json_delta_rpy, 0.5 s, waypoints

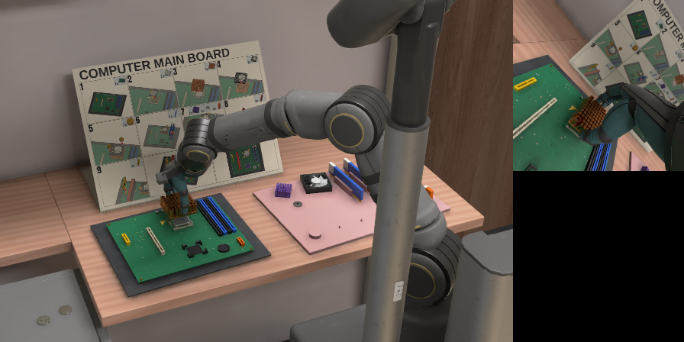R 507 274 937, -1 -1 -100, 100 5 -1, 52, tips 12 8 104, 20 72 105, 5 72 105. Base. Camera -779 674 1831, 78 -34 -52, -40 -92 1

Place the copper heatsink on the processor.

{"arm": {"position": {"x": -0.8, "y": -0.2, "z": -14.0}, "grip": 0.46, "thumb": {"thumb_x": 1.4, "thumb_y": 21.3, "thumb_z": -3.2}, "index": {"index_x": -0.7, "index_y": -10.7, "index_z": -0.7}, "middle": {"middle_x": -0.2, "middle_y": -11.8, "middle_z": -2.0}}, "base": {"forward": 0.0, "left": 0.1, "turn_left": 0.0}}
